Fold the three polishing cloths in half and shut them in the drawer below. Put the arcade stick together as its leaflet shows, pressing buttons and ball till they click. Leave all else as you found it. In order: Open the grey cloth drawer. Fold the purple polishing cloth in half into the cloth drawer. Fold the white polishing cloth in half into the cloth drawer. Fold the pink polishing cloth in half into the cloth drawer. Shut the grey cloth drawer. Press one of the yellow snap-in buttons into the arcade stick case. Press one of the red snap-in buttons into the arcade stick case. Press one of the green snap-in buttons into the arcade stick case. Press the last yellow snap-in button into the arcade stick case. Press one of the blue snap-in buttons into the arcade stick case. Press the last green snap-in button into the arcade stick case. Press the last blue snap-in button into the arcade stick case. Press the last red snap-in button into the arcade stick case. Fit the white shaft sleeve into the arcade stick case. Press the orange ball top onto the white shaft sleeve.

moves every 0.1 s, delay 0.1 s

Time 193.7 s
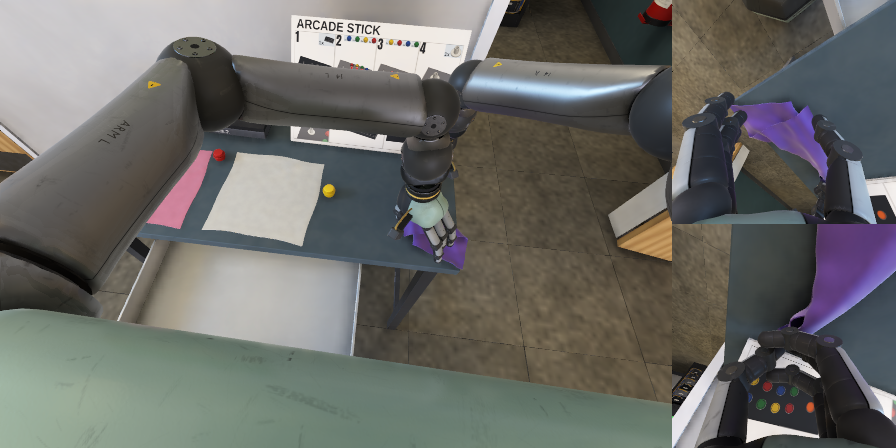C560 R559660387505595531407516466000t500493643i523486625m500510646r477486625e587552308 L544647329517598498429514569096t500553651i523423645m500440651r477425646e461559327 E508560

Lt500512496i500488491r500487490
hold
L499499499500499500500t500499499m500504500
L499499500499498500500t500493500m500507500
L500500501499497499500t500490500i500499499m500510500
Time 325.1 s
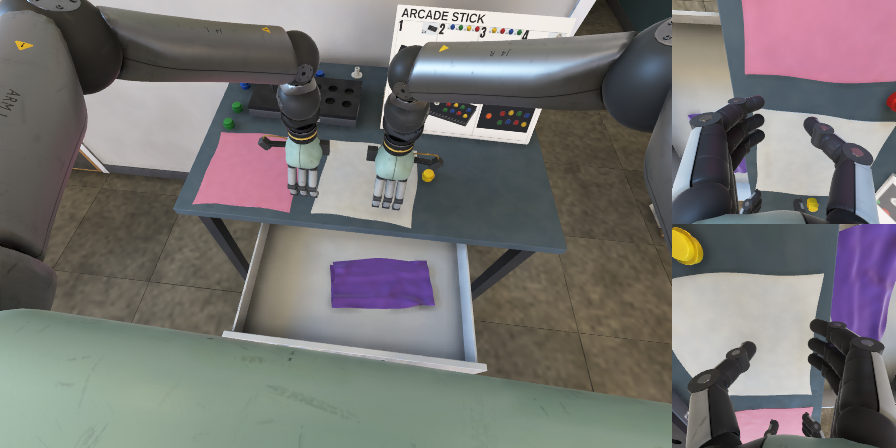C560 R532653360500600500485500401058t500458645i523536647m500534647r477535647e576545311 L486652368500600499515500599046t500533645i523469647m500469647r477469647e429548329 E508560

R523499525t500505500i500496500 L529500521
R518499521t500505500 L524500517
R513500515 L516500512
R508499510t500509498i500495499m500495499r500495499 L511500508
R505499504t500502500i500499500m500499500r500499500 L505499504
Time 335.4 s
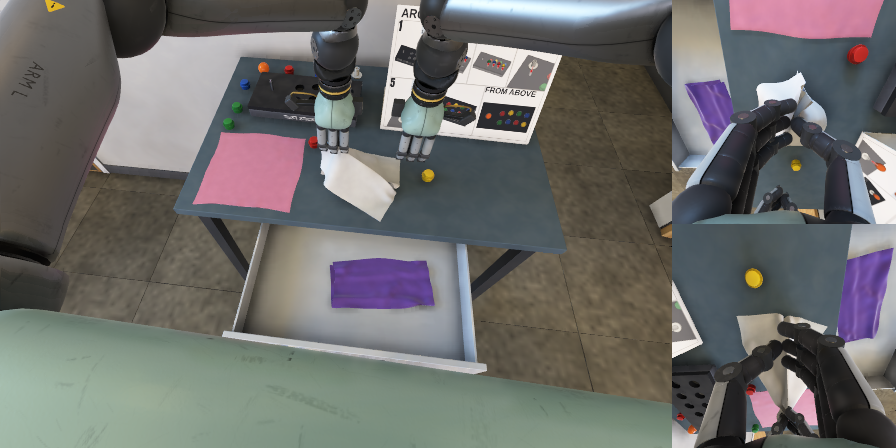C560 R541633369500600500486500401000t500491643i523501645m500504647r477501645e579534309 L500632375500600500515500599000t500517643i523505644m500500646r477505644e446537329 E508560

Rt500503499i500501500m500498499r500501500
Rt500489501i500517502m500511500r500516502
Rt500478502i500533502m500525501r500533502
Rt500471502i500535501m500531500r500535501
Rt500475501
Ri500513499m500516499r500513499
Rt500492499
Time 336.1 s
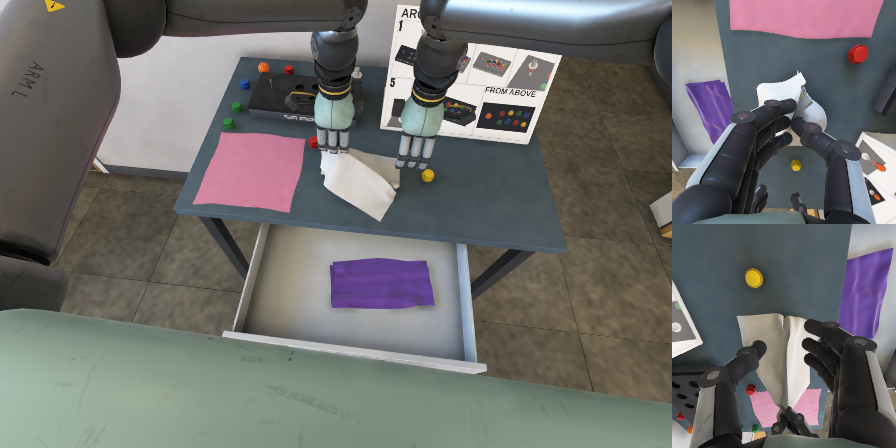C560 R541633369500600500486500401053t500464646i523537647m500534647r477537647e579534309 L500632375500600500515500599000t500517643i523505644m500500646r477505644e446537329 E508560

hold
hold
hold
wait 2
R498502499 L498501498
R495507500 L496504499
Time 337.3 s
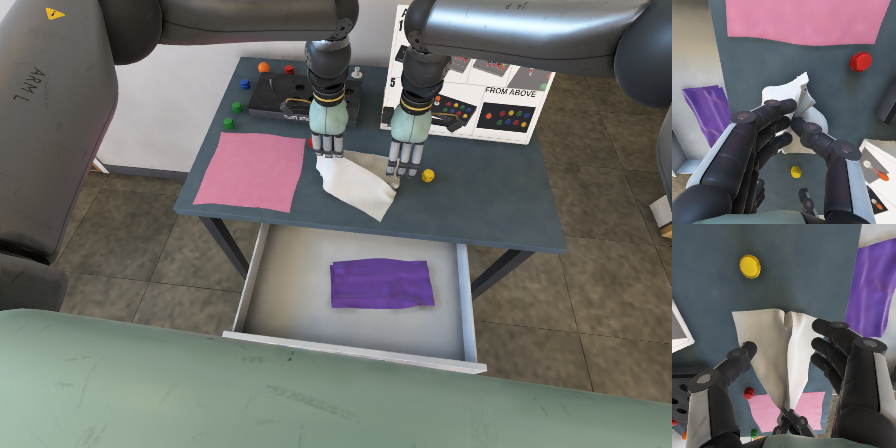C560 R536640371500600500486500401063t500459645i523540647m500540647r477540647e573539311 L497637375500600500515500599000t500517643i523505644m500500646r477505644e443540329 E508560

R492513501 L495508499
R494514501 L495509499
R495515501 L495509499
R495514500 L496508499
R496513499 L497507499
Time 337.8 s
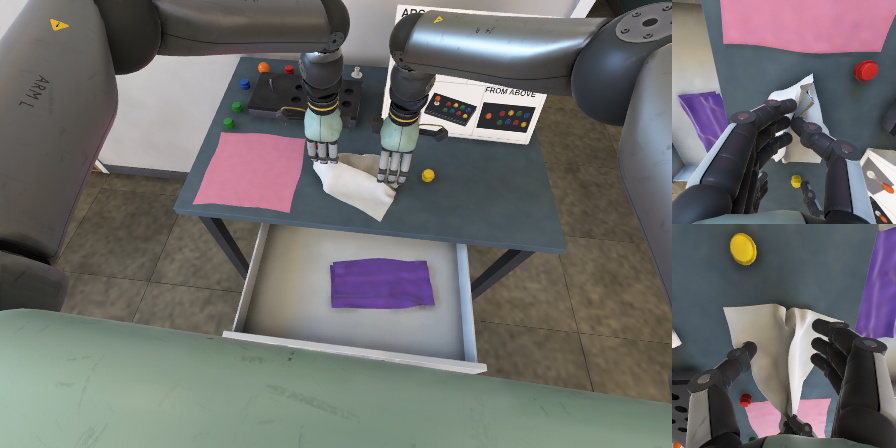C560 R533648372500600500486500401063t500459645i523540647m500540647r477540647e568544312 L494642376500600500515500599000t500517643i523505644m500500646r477505644e442542330 E508560

R498509500 L498505499
L499502499
hold
hold
hold
hold
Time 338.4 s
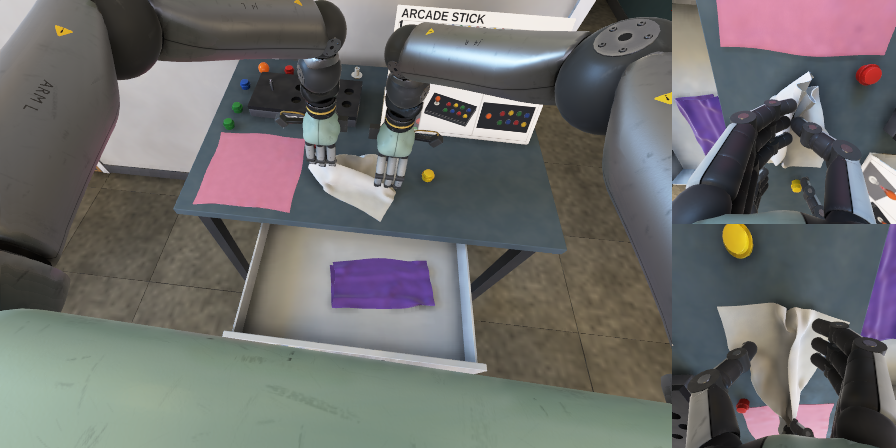C560 R532651372500600500486500401063t500459645i523540647m500540647r477540647e566547313 L493644376500600500515500599000t500517643i523505644m500500646r477505644e442544330 E508560

R499504497t500502500i500498500m500498500r500498500
R497509495t500505500i500495500m500495500r500495500
R495513495
R494515495t500505500i500495500m500495500r500495500
R495515495t500505500i500495500m500495500r500495500
R497515495t500505500i500495500m500495500r500495500
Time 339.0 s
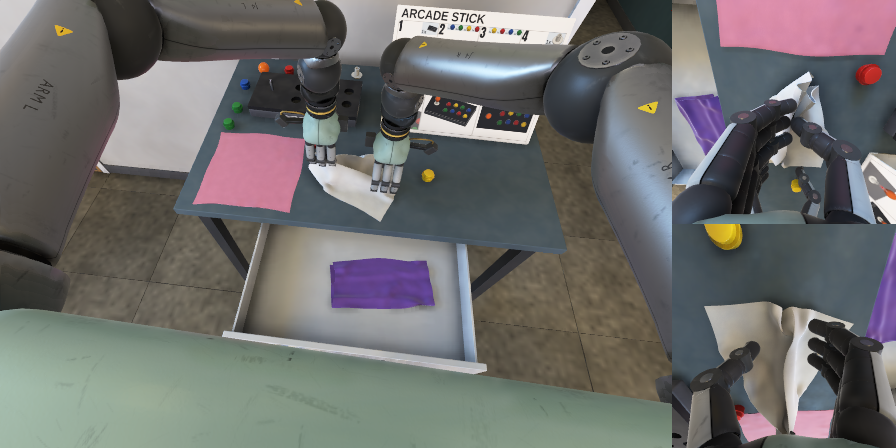C560 R530657371500600500486500401055t500463645i523535647m500535647r477535647e565551313 L493644376500600500515500599000t500517643i523505644m500500646r477505644e442544330 E508560

R498513496t500505500i500495500m500495500r500495500
R500509498t500505500i500495500m500495500r500495500
R501504498t500505500i500495500m500495500r500495500
Rt500505500i500495500m500495500r500494500
R500499498t500505500i500495500m500495500r500494500
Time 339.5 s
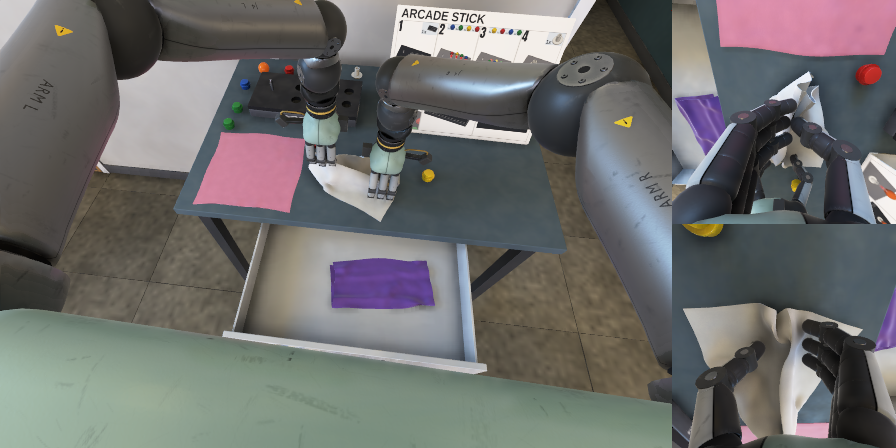C560 R529663370500600500486500401041t500469645i523528647m500528647r477528647e563555313 L493644376500600500515500599000t500517643i523505644m500500646r477505644e442544330 E508560

Rt500505500i500495500m500495500r500494500
Rt500505500i500495500m500495500r500494500
Rt500505500i500495500m500495500r500494500
Rt500505500i500495500m500495500r500494500
Rt500505500i500495500m500495500r500494500
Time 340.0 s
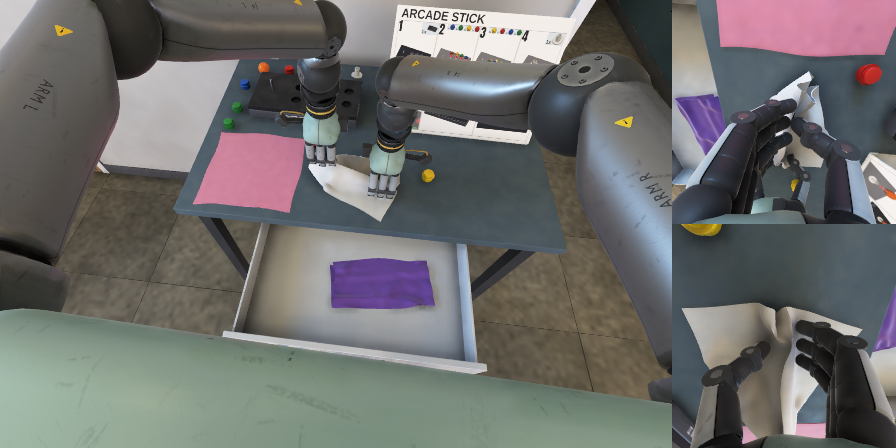C560 R529663370500600500486500401026t500477645i523520647m500520647r477519647e563555313 L493644376500600500515500599000t500517643i523505644m500500646r477505644e442544330 E508560

Rt500505500i500495500m500495500r500494500
Rt500505500i500494500m500495500r500494500
Rt500505500i500494500m500495500r500494500
Rt500505500i500494500m500494500r500494500
Rt500505500i500494500m500494500r500494500
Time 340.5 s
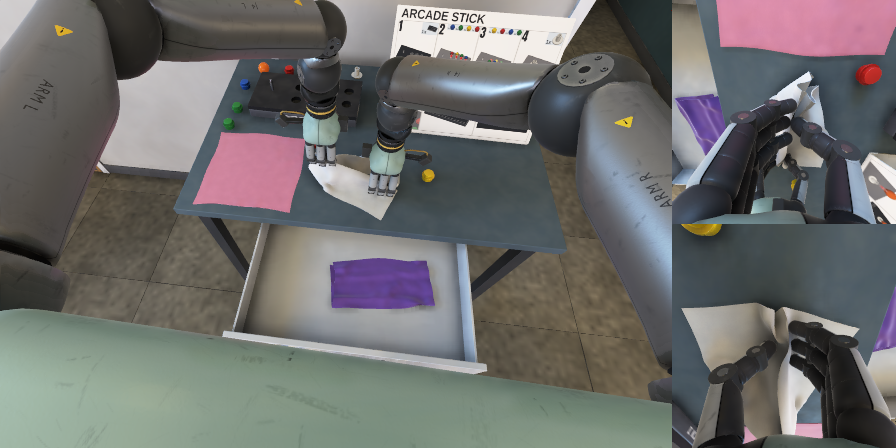C560 R529663370500600500486500401012t500483645i523513647m500513647r477510647e563555313 L493644376500600500515500599000t500517643i523505644m500500646r477505644e442544330 E508560

Rt500505500i500494500m500494500r500494500
Rt500505500i500494499m500494499r500494499
Rt500505500i500494499m500494499r500494499
Rt500505500i500494500m500494500
Rt500505500m500494500
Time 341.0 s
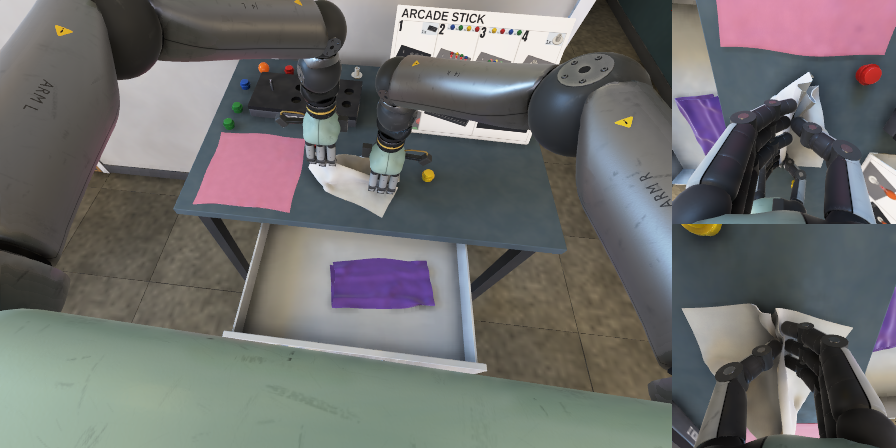C560 R529663370500600500486500401001t500489645i523505646m500507647r477503647e563555313 L493644376500600500515500599000t500517643i523505644m500500646r477505644e442544330 E508560

Rt500506499i500496500m500493499
Rt500506498i500498499m500495498r500498500
Rt500511495i500496498m500491496r500495498
Rt500516493i500494497m500489495r500493497
Rt500516492i500494497m500488495r500493497
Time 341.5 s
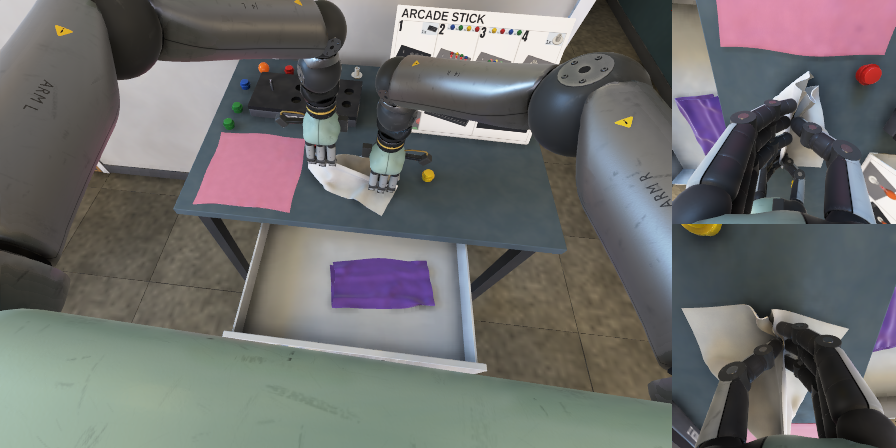C560 R529663370500600500486500401000t500489646i523500646m500507649r477500647e563555313 L493644376500600500515500599000t500517643i523505644m500500646r477505644e442544330 E508560

hold
hold
hold
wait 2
R501496498 L501497498
R502493498 L501495498
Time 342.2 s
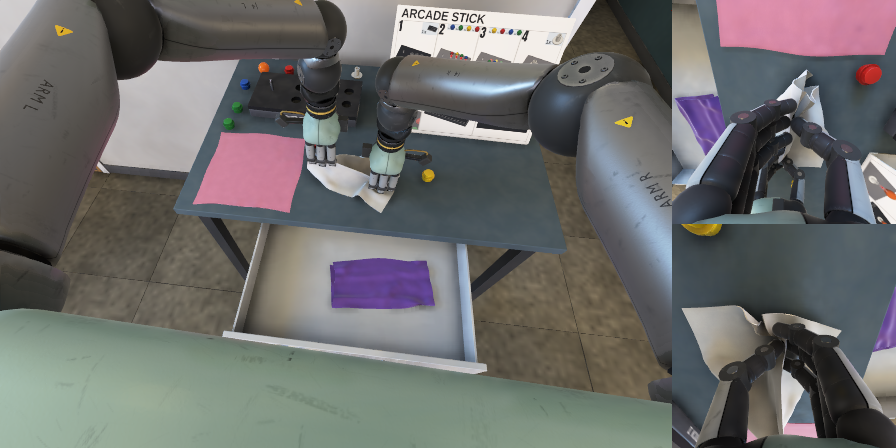C560 R529662370500600500486500401000t500491645i523497645m500508649r477497645e564555313 L494644376500600500515500599000t500517643i523505644m500500646r477505644e442543330 E508560

R502490498 L502493497
R502488498 L502493497
R502484498 L502492497
R503482498e502487500 L503491496
R503481497 L503490494
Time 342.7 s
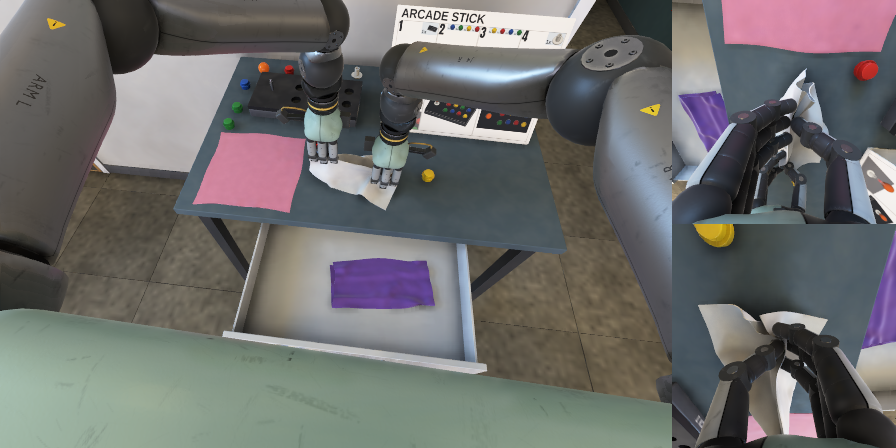C560 R530657370500600501486500401000t500491645i523497645m500508649r477496645e566551313 L495641375501600500515500599000t500517643i523505644m500500646r477505644e442542330 E508560

R504480497 L503489493
R504480495 L503489492
R505480494 L504490491
R505480493 L504490491
R505481491 L503490491
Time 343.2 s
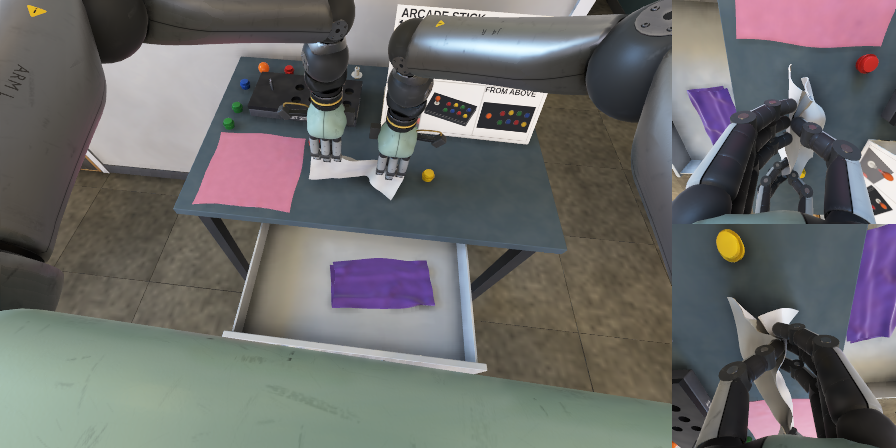C560 R532646368500600501486501401000t500491645i523497645m500508649r477496645e571543312 L497635372501600500515500599000t500517643i523505644m500500646r477505644e440539329 E508560

R505482490 L503491492
R506483489 L503491491
R506484489 L504491491e503492499
R505486490 L503492493e505491499
R504487491 L503492493e505492499
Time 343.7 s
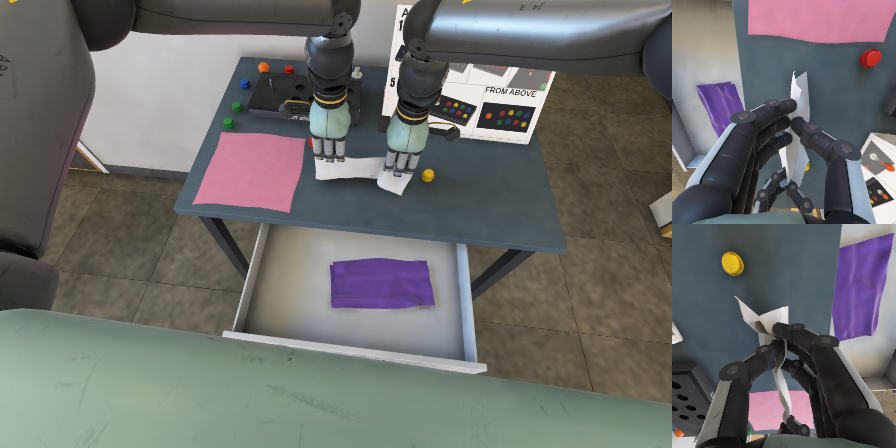C560 R535636363500600501486501401000t500491645i523497645m500508649r477496645e579535309 L498630367500600501515499599000t500517643i523505644m500500646r477505644e439534329 E508560

R503489492 L502494494e504494499
R503491493 L501495495e503495499
R503493495 L501496496
R501496496
R500498498 L500498498
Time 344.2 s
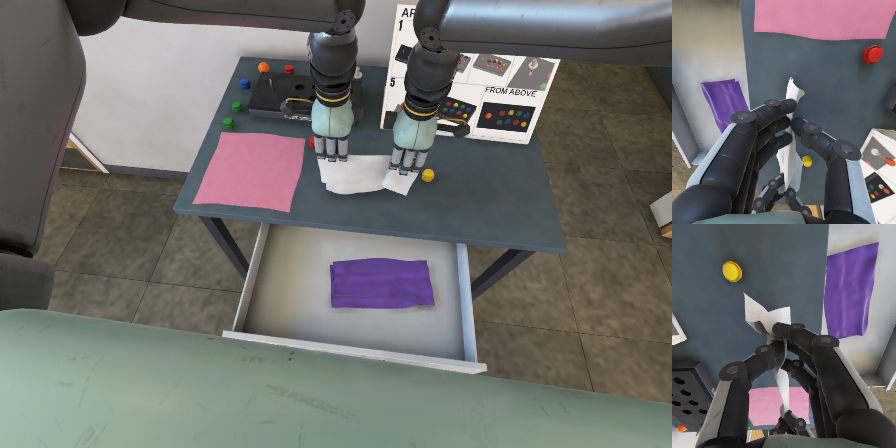C560 R537632360500600500486500401000t500491645i523497645m500508649r477496645e583532308 L499628366500600500515500599000t500517643i523505644m500500646r477505644e440531328 E508560

hold
hold
hold
hold
hold
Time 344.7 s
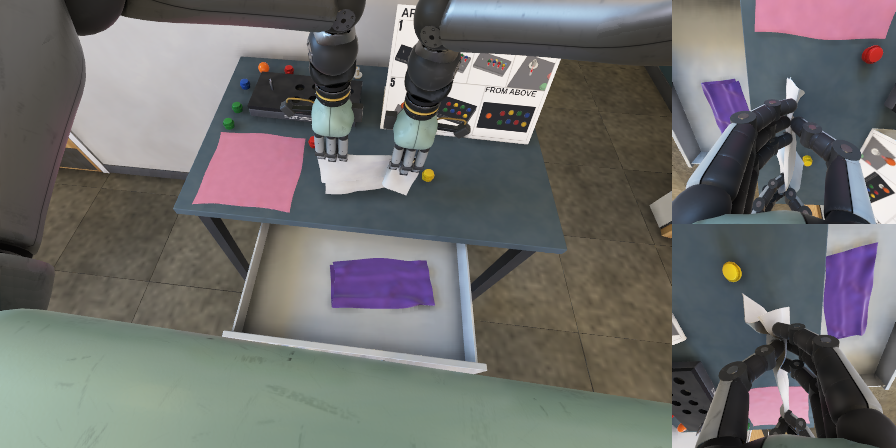C560 R537632360500600500486500401000t500491645i523497645m500508649r477496645e583532308 L499628365501600500515500599000t500517643i523505644m500500646r477505644e439531328 E508560

hold
hold
hold
hold
hold
hold
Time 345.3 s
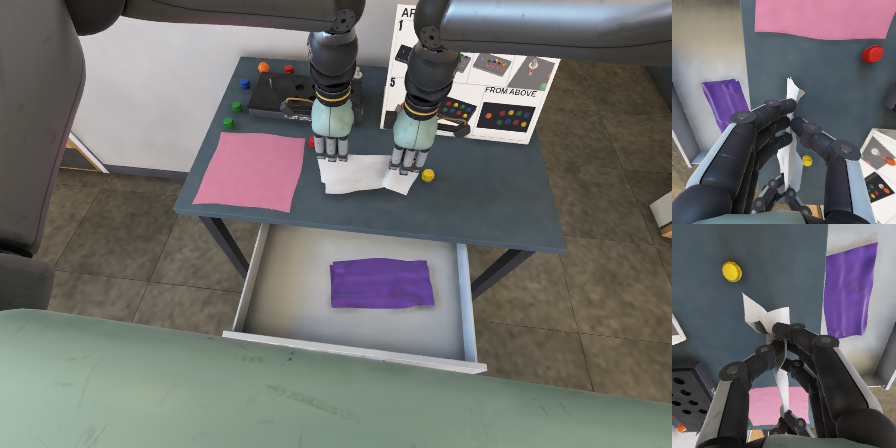C560 R537632360500600500486500401000t500491645i523497645m500508649r477496645e583532308 L499628365500600500515500599000t500516643i523505644m500500647r477505644e439531328 E508560

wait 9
R499500496 L499501496
R499502493 L499502493
R499503490 L498503489
R498503488 L498504488
R498504486 L498506485
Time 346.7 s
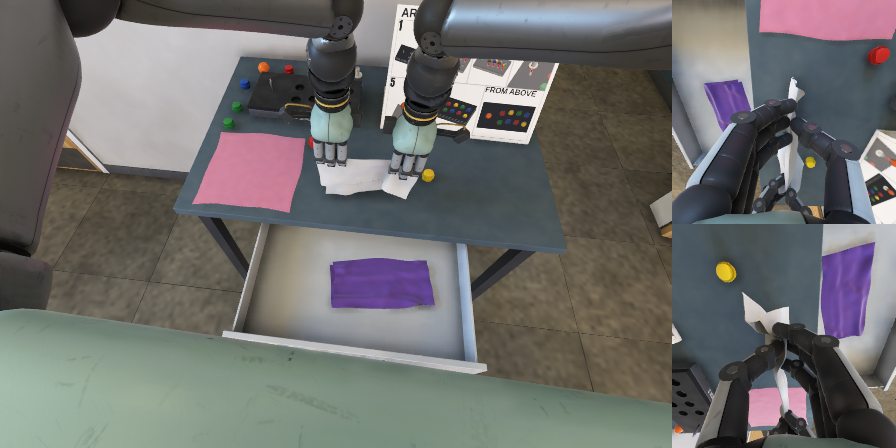C560 R536634357500600500486500401000t500491645i523497645m500508649r477496645e585533308 L499630362500600500515499599000t500516643i523505644m500500647r477505644e437532328 E508560

R497506485 L497507483
R497507483 L497508482
R497507481 L497508481
R497506481 L496508481
R497507481 L496508479
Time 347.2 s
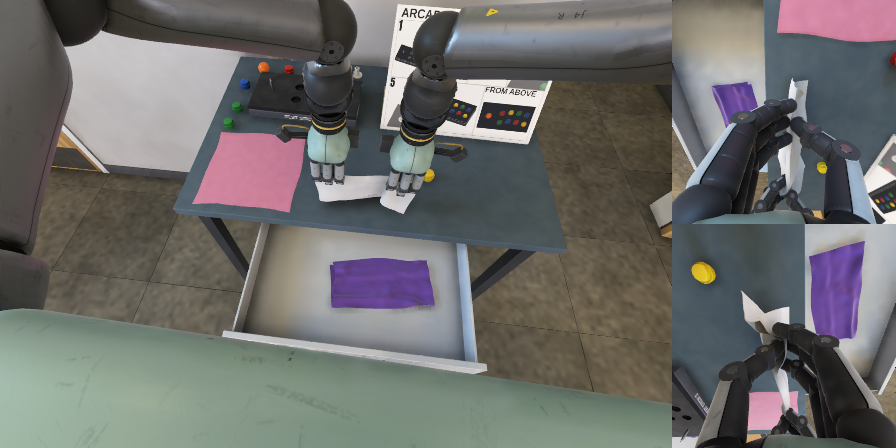C560 R534638348500600500486500401000t500491645i523497645m500508649r477496645e588535307 L497634353501600501515499599000t500516643i523505644m500500647r477505644e433534329 E508560

R497508482 L497509481
R497509482e501503500 L497511483
R498511485 L497514487
R498512489 L498517491
R498516491 L498520492
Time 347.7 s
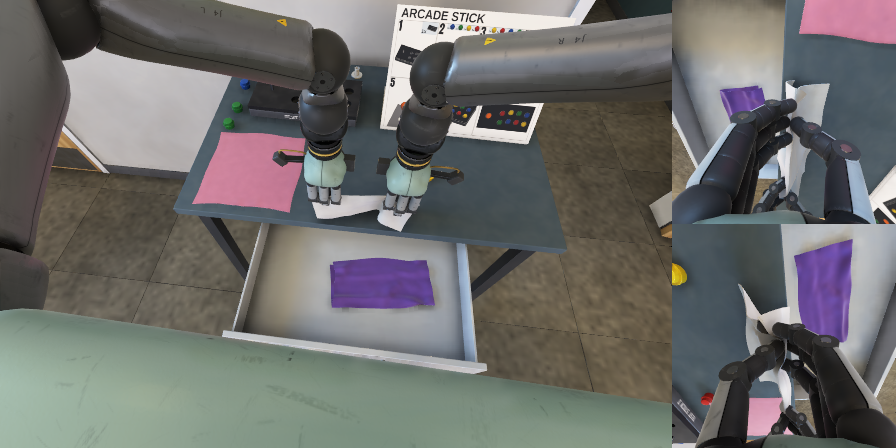C560 R533643340500600500486500401000t500491645i523497645m500508649r477496645e590536307 L496641346501600501515499599000t500516643i523505644m500500647r477505644e430537329 E508560

R498517494 L499519494
R499518495 L499519496
R499518496 L499519498e506511501
R499519498 L499520499e507509501
R500518501 L499518503e505511501
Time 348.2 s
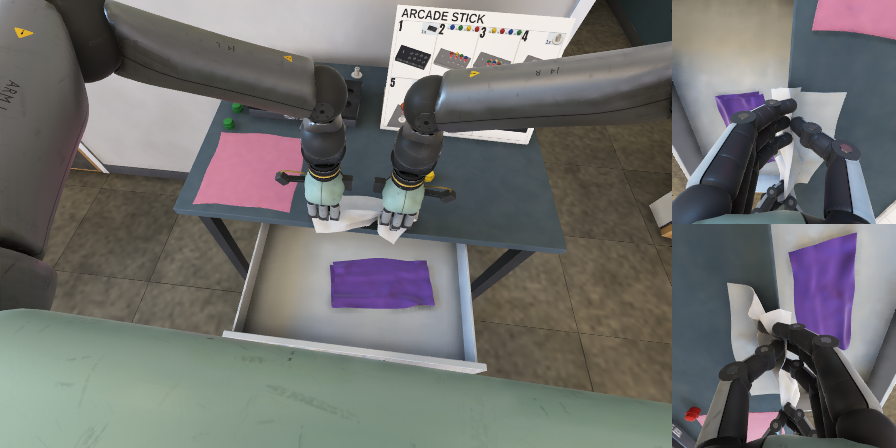C560 R532653338500600500486500401000t500491645i523497645m500509649r477496645e589543307 L495652343500600500515500599000t500516643i523505644m500500646r477505644e431544330 E508560

R500516504 L500516507
R500512508 L501512511
R501509510 L501508514
R502506512 L502505515
R502503512 L502503514
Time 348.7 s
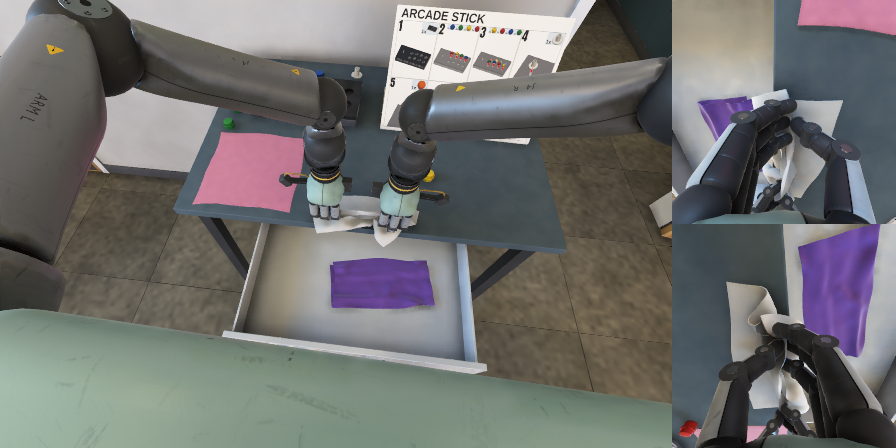C560 R533660342500600500486500401000t500491645i523497645m500509649r477496645e586548309 L496659349501600500515500599000t500516643i523505644m500500646r477505644e434549330 E508560

R501502510 L501502512
R501501508 L501501509
R501501506 L501501506
R501500503 L500500503
hold
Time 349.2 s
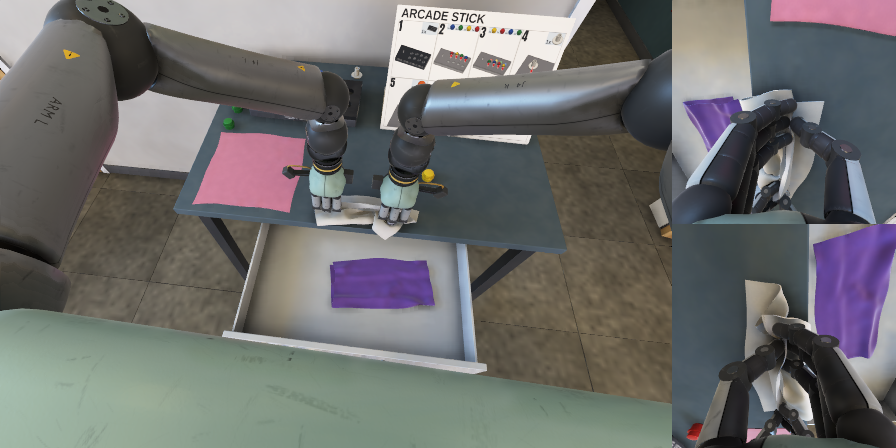C560 R533662347500600500486500401000t500492645i523497645m500509649r477496645e584549309 L496661355501600500515500599000t500516643i523505644m500500646r477505644e437550330 E508560

hold
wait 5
R500496498 L500495497
R499491496 L499491495
R499487494 L499486493
R499484492 L499482492
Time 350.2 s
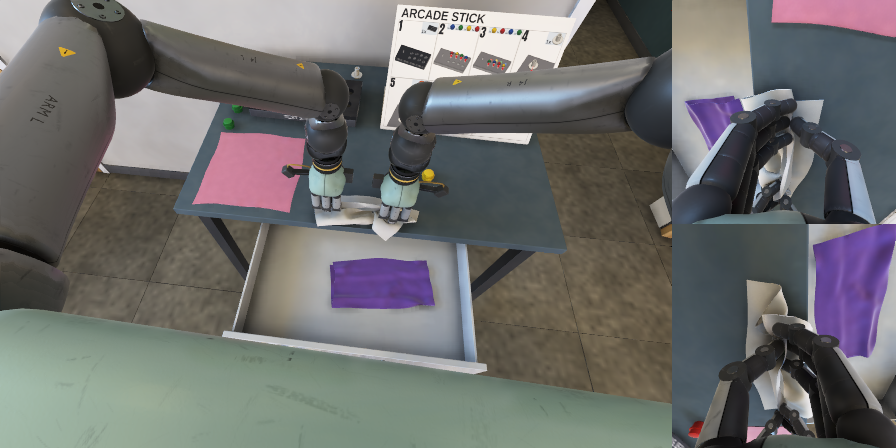C560 R533660347500600500486500401000t500492645i523497645m500509649r477496645e584548309 L496659354501600500515500599000t500516643i523505644m500500646r477505644e437549330 E508560

R499480490 L500479490
R499478489 L499477488
R499478487 L498477486
R498479484 L499477484
R498481482e504487497 L498479482e495485498
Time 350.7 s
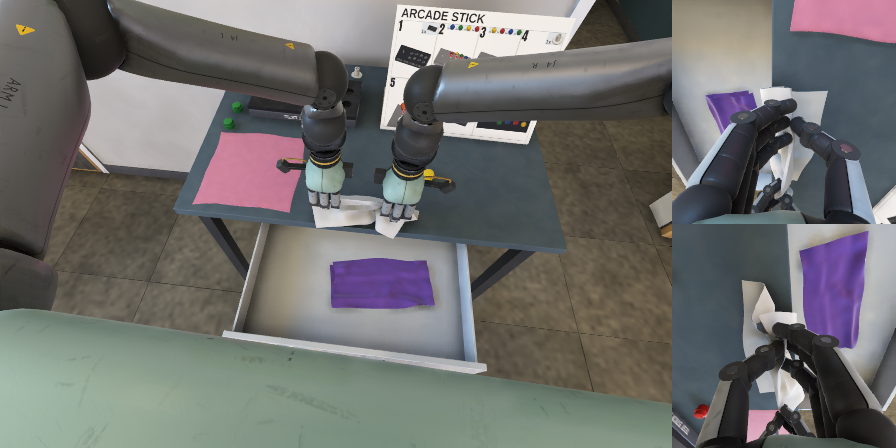C560 R533649341500600501486501401000t500492645i523497645m500509649r477496645e589541307 L495647348501600501515499599000t500516643i523505644m500500646r477505644e431541329 E508560

R498481482 L498480481e495486498
R498481481 L497480480
R497483481 L497481480
R498488483 L498485480
R498495485 L498491482
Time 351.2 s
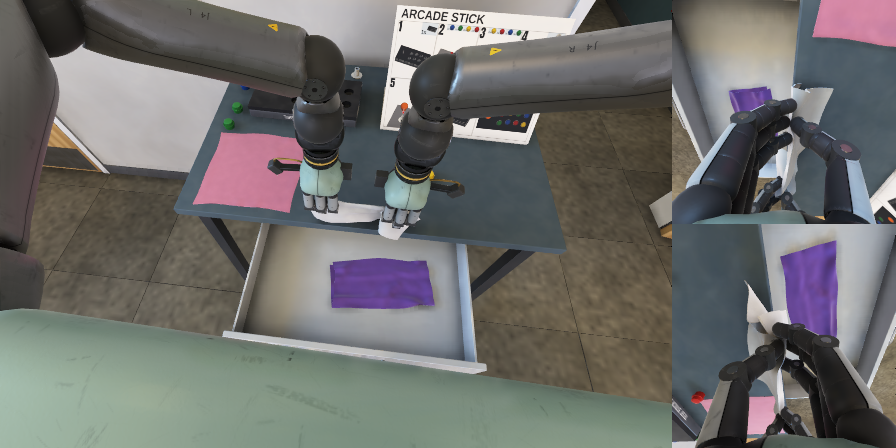C560 R531640332500600501486501401000t500492645i523497645m500509649r477496645e592535305 L494638339501600501515499599000t500516643i523505644m500500646r477505644e427536328 E508560

R498505486 L498502485
R498513488 L499511487
R499516490 L499516489
R499515492 L499516492
R499512493 L499513493
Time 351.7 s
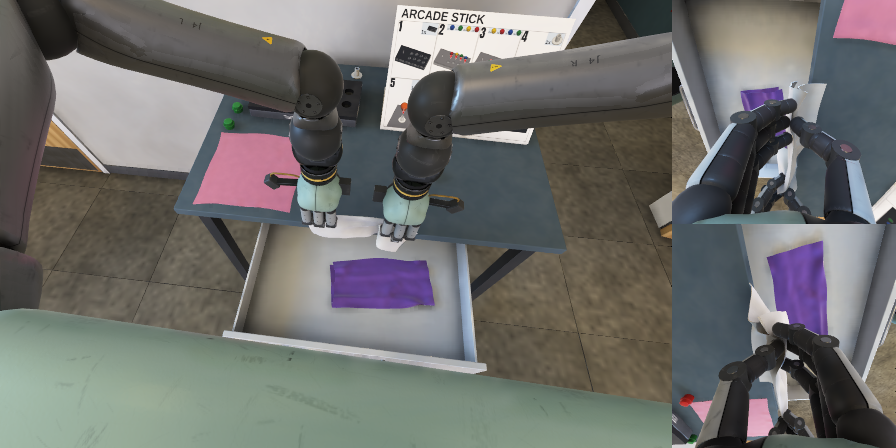C560 R531645325500600500486500401000t500492645i523497645m500509649r477496645e593539306 L493641331501600500515500599000t500516643i523505644m500500646r477505644e427539328 E508560

R499507495 L499508494
R499503497 L499504496
R500501498
hold
hold
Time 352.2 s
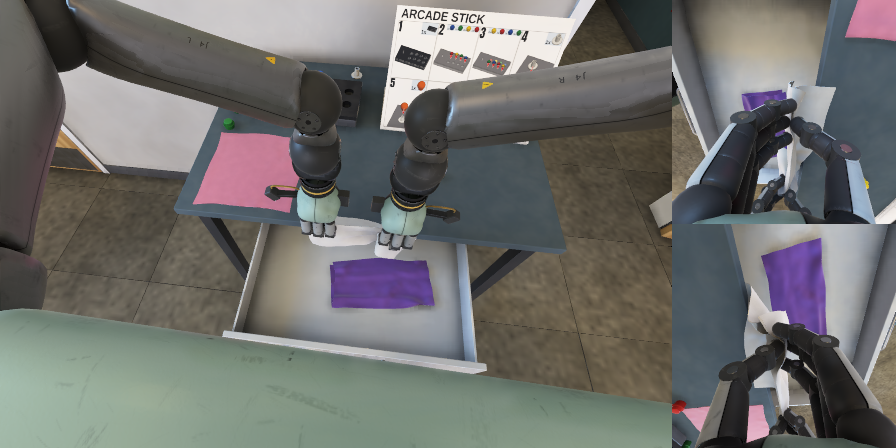C560 R530648324500600501486501401000t500492645i523497645m500509649r477496645e592541306 L493644330501600500515499599000t500516643i523505644m500500646r477505644e427540329 E508560

hold
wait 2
R499496497 L500496496
R499493494 L499493493
R499489491 L499489491
R498487489 L498487489
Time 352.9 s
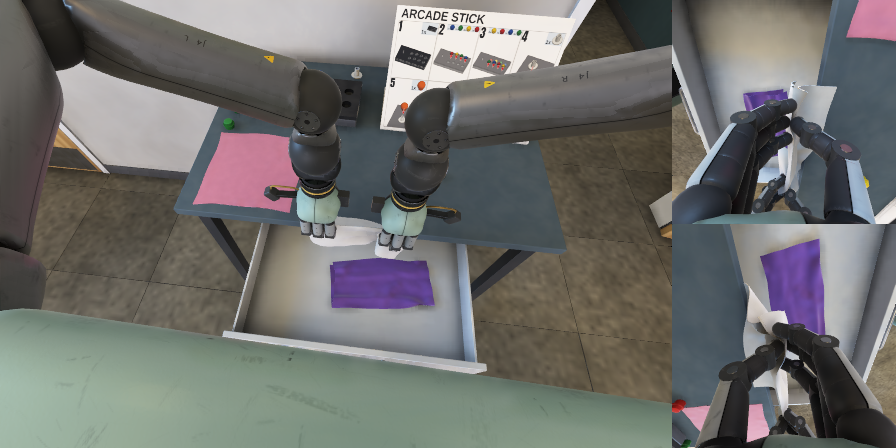C560 R530646323500600500486500401000t500492645i523497645m500509649r477496645e593540306 L493643329501600500515499599000t500516643i523505644m500500646r477505644e426540328 E508560

R498486487 L498485487
R499487486 L498486486
R499493486 L499494486
R498501487 L499502487e504500500
R498509490 L499509490
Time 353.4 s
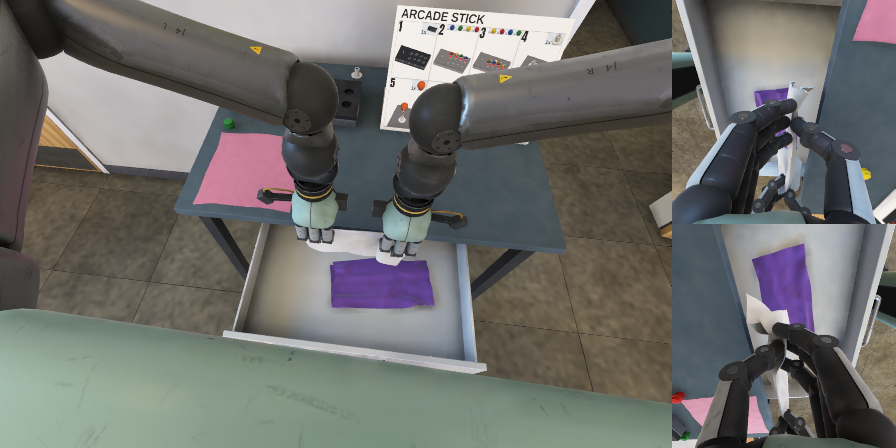C560 R529641316500600501486501401000t500492645i523497645m500509649r477496645e594537305 L492637322501600501515499599000t500516643i523505644m500500646r477505644e425536328 E508560

R499513494 L499514495
R500515499e497507502 L499516499
R500514503 L500515502
R500511503 L501511503
R501508502 L500508502
